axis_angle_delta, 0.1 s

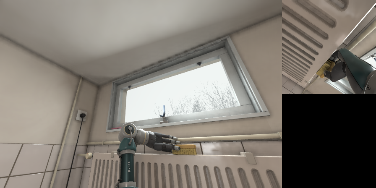R 242 -597 1749, -97 -17 -17, 19 -98 -10, 25, tips 15 27 124, 21 66 126, 4 67 125, -12 61 122, -28 64 109. Camera 90 -65 1746, 48 -76 44, -85 -53 0

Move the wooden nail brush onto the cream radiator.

position: 0.0 -0.1 -0.1; gripper: 1.0; thumb: 0.1 1.2 -0.3; index: 0.0 -0.7 -0.2; middle: 0.0 -0.4 -0.1; little: 0.0 -0.1 0.0
